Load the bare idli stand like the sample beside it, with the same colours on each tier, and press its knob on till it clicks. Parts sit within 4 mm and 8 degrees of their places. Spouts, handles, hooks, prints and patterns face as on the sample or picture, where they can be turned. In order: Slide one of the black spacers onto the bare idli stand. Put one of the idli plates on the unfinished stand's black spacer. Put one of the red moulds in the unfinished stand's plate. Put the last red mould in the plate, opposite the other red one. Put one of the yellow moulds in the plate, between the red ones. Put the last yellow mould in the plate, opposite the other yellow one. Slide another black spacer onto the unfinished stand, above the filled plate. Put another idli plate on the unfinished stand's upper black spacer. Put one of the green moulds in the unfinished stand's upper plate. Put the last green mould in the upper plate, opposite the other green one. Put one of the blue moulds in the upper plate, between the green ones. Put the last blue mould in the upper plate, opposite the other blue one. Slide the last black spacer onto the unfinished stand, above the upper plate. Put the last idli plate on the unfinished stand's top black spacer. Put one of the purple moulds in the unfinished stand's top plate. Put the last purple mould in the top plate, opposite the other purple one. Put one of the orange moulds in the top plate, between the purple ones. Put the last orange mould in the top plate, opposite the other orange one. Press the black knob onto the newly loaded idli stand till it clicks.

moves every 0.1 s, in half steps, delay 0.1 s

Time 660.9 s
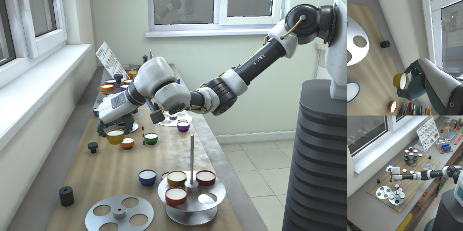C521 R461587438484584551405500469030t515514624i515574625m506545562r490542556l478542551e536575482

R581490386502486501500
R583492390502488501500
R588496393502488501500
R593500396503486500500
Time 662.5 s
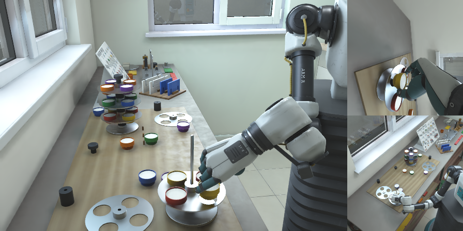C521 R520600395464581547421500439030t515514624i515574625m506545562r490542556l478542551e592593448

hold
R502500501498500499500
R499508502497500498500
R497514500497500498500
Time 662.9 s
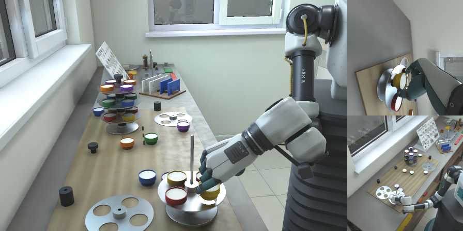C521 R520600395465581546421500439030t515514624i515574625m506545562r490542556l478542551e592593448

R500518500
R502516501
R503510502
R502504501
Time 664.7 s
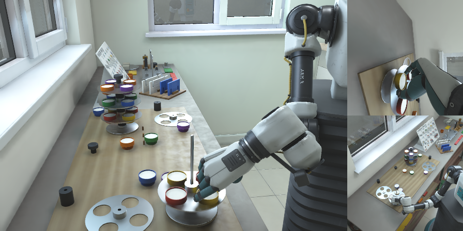C521 R519605395465582545421500439034t516512624i515576626m506545562r490542556l478542551e592594451

Rt499501500m500499505r500500503l500499504
Rt499502500m500498507r500499503l500499503
Rm500498508r500498507l501498505
Rt500502500m500500506r500499505l500500503
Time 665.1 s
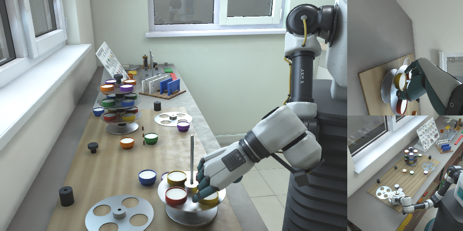C521 R519605395465582545421500439037t515511624i515581626m506544567r490542559l478541554e592594451

R502494501m500501504l500500503
R502492501r500500502
R502486501m500500501r500500502
R500478500498502499500l501500501
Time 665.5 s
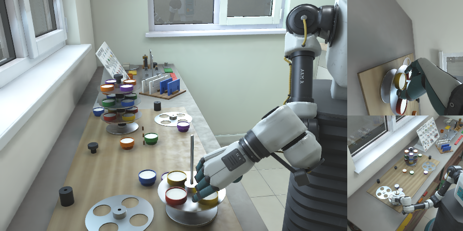C521 R519604395465582545421500439035t515512624i515581626m506544573r490541564l478540558e592594451

R486468495493504495500r500500501
R463456491489510492500
R429454489478516487500l500499501
R397460493469524481500
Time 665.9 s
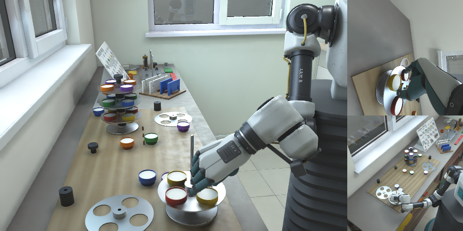C521 R516599394469585543419500441035t515513624i515581626m506544574r490540566l479540558e587592448

R376474506462528478500
R369486523457530477500
R369496537455528481500
R371504544453528484500
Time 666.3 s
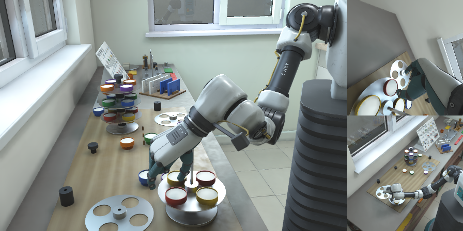C521 R493595394489596525410501457035t515513624i515581626m506544574r490540566l478539559e561584450

R373512548453528487500
R374516551455528488500
R375520552454528489500
R378522548454528492500
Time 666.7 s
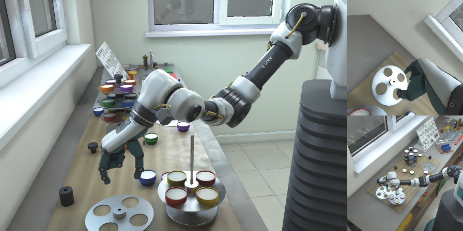C521 R467598402502600495403501476035t515513624i515581626m506544574r490540566l478539559e541577467

R383524547456528496500
R392526542460526498500
R413528537467520501500
R434530527474516502500
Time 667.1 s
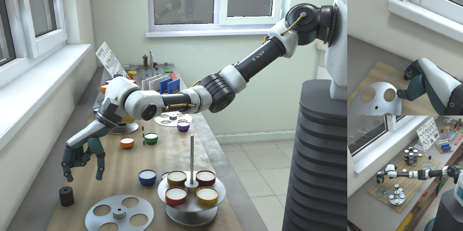C521 R443602410503594465400501494035t515513624i515581626m506544574r490540566l478539559e532569475

R464524516483510503500
R488512506
hold
hold
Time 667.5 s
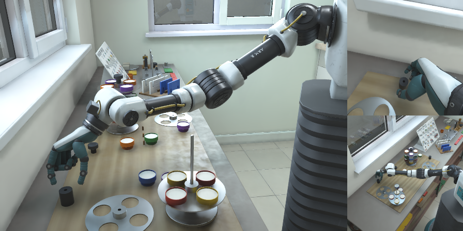C521 R433607413500588453400501502035t515513624i515581626m506544574r490540566l478539559e531566473

hold
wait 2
R504496501
hold
hold
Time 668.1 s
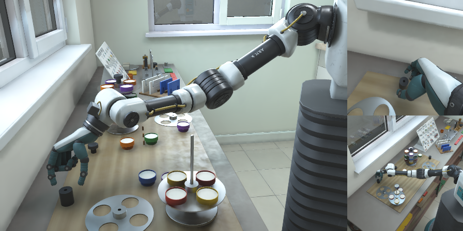C521 R433607413499588453400500502035t515513624i515581626m506544574r490540566l478539559e531566473

R498508503497502500500t500505500i500495500
R491522506494504501500
R491532506i500495500
R495534507497502500500t500504500i500494500
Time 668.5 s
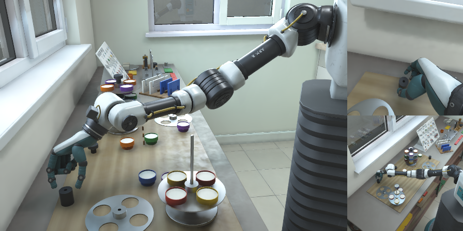C521 R431611414498587451400500503029t515517624i515577626m506544574r490540566l478539559e531565472

R502526504t500504500i500494500m500500501
R505518503t500504500i500494500
R506506502t500504500i500494500
Rt500504500i500494500
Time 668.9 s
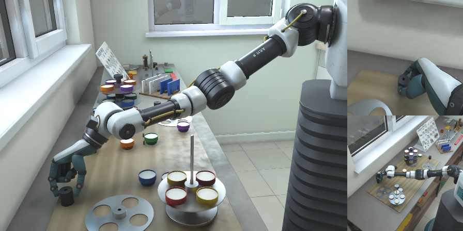C521 R431617414498587451400500504021t515521624i515570626m506543574r490540566l478539559e531564468

Rt500504500i500494500
Rt500503499i500496499
Rt500509498i501490497m500500498r500500499l501500499
Rt501516496i502485495m500500497r500500497l501500497
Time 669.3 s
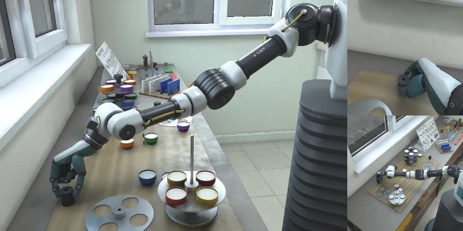C521 R431617414498587451400500504018t515522624i515566626m506543574r490540566l478539559e531564468

Rt501518496i503484495m500500497
Rt501519495i503484495m500500497r500500497l501500497
Rm500500497r500500497
R505492503m500500497l501501498
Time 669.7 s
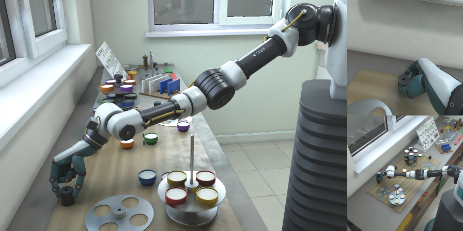C521 R431617414498587451400500504016t515524624i516565625m506544570r490540562l479539556e531564468

Rt501517496i502483495m500500497r500500497l500500498
hold
Rm500500497r500501497l500500498
hold
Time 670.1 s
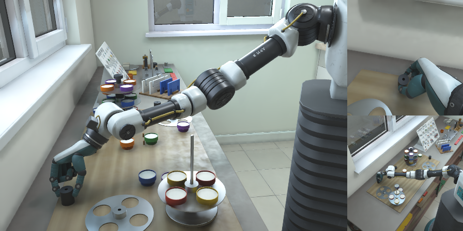C521 R431617414498587451400500504016t515524624i515565625m507544566r490540559l479539553e531564468

Rm500500497l500501499
R506486502m500501498r499501499l500501499
R509474501
R516458502
R529442501497498500500m500501499r500501499l500501499
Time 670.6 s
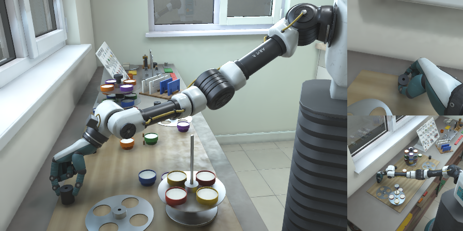C521 R431615414498587451400500504016t515524624i515565625m507545564r490542557l479541552e531565470

R546430501
R563426498500496500500
R577422495500494500500
R588422493498492499500
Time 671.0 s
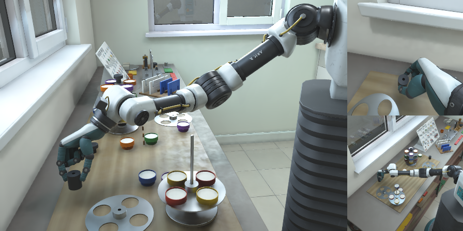C521 R439603414498587450400499503017t515524624i515565625m507545563r490542556l478541551e532569484

R599418491498492499500
R606418489498492499500
R606418489501492498500
R604422488
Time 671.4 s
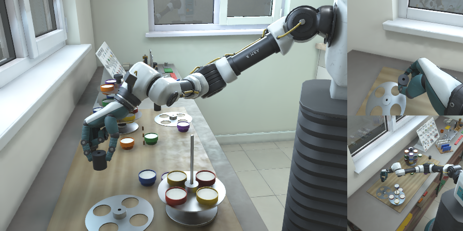C521 R457588412500586449400499498017t515524624i515565625m507545563r490542556l478541551e530565501

R604422485501494498500
R605424483501494498500
R608424483503492500500
R609432484501492498500
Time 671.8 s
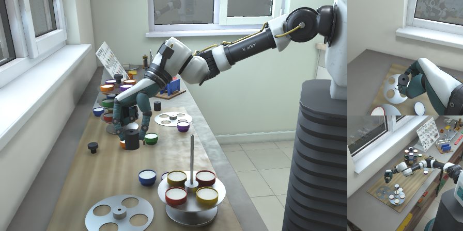C521 R478573409502587450400500495017t515524624i515565625m507545563r490542556l478541551e526555510

R610442487500492500500
R602462491498492499500
R592480491498492499500
R572494492
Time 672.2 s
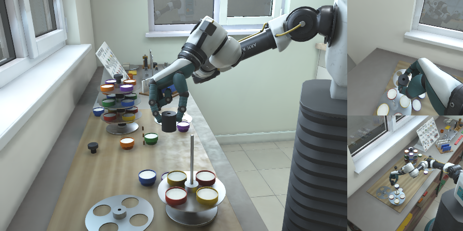C521 R500562407505587451401499490017t515524624i515565625m507545563r490542556l478541551e526557507

R555500492
R529500494500498500500
R512498496
hold
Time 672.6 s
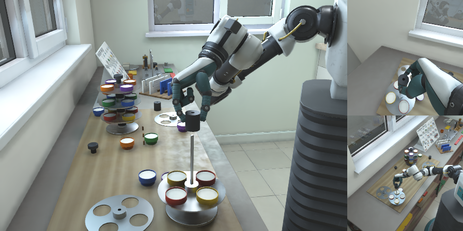C521 R511562406506587450401500487017t515524624i515565625m507545563r490542556l478541551e534572497

hold
hold
hold
R503496495
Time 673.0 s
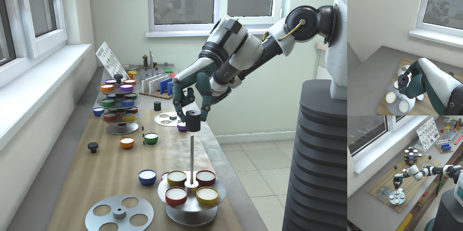C521 R511562407506587450401500487017t515524624i515565625m507545563r490542556l478541551e534572497

R502498494
R502500494
hold
hold
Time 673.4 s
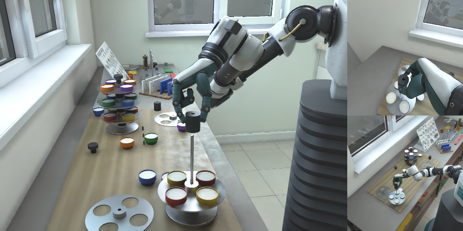C521 R510563406506587450401500487017t515524624i515565625m507545563r490542556l478541551e535574495

R504496498
hold
hold
R502502497
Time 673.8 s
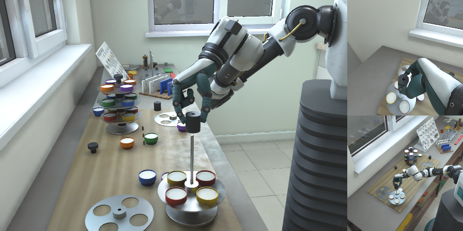C521 R510563406506587450401500487017t515524624i515565625m507545563r490542556l478541551e536574495

R501506498
R501508498
R503506500
R504506498
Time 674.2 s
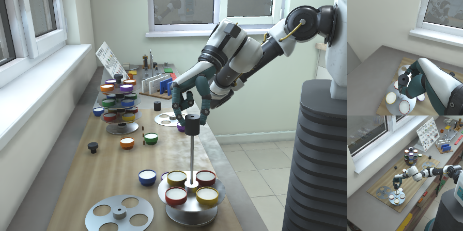C521 R510564406506587450401500487017t515524624i515565625m507545563r490542556l478541551e536574496

R504508498
R504510498
R504508498
R504504498
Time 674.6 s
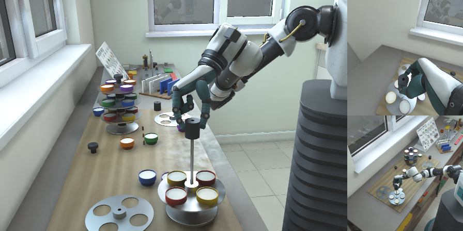C521 R510567406506587450401500487017t515524624i515565625m507545563r490542556l478541551e537576496

hold
hold
R503500500t502518495i502484495r500501499
R503520500
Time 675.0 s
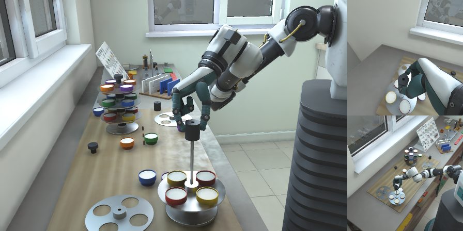C521 R510567406506587450401500487017t515524624i515565625m507545563r490542556l478541551e538577496

R503546500
R504574498
R504590498
R504596498
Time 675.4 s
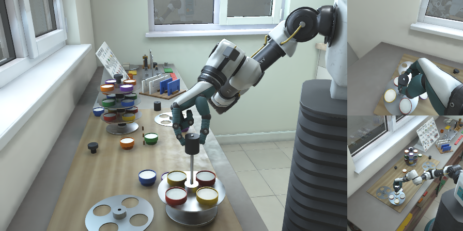C521 R510579406507587450401500487016t516524624i515565625m507545563r490543556l478542551e542580499

R503586500
R503568500
R503546500
R503522500
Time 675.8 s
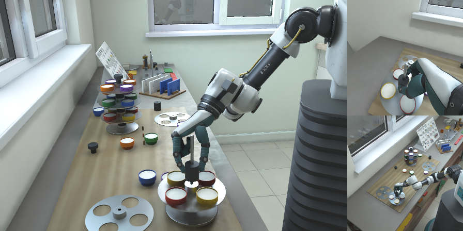C521 R510595406507587450401500487016t516524624i515566625m507545563r490543556l478542551e553589503

hold
hold
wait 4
R502496501
Rt500517496i503483495
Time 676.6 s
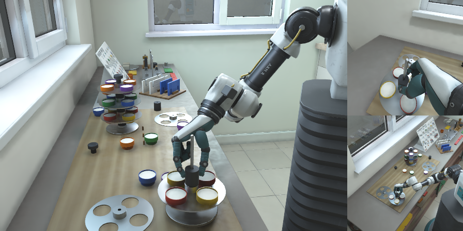C521 R510597406506587450401500487016t516524624i515566625m507545563r490543556l478542551e555590503

hold
hold
Rt500509498i501491498
R501498498t501500500i499500500
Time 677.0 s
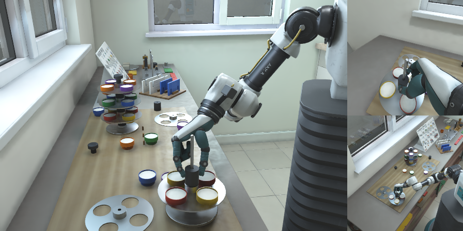C521 R510597406506587450401500487017t515524624i515565625m507545563r490543556l478542551e555590504

Rt501498500i500502500
Rt500496500i500504500
Rt500490500i500512500m500500502r500499502l500499501
Rt499490500i500513500m500499506r500496503l501498505
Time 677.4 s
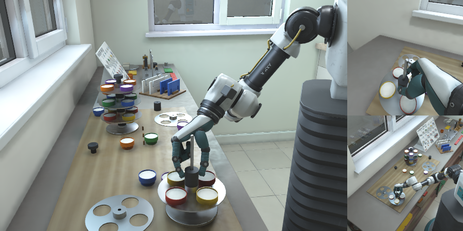C521 R510597406506587450401500487022t516520624i515570626m507545563r490543556l478541551e555590503

Rt499494500r500498506l500499504
Rm500500506r500499504l500499503
Rm500500505l501499504
Rm500499505r500500502l501499504
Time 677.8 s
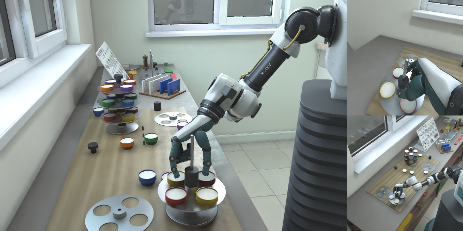C521 R510597406506587450401500487035t515512624i515581626m507545570r490540561l478539555e555590503

Rr500500502
Rr500500502
R503496500r500500502l500500501
R503492500r500500502
R502486504r500500502
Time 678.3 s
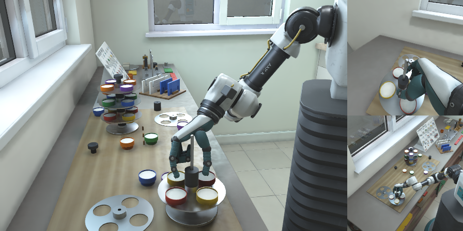C521 R510597406506587450401500487035t515512624i515581626m507543574r490540564l479539559e555590503

R498478513503498500500
R489480522504494501500
R480486525504492501500
R470492525504490501500
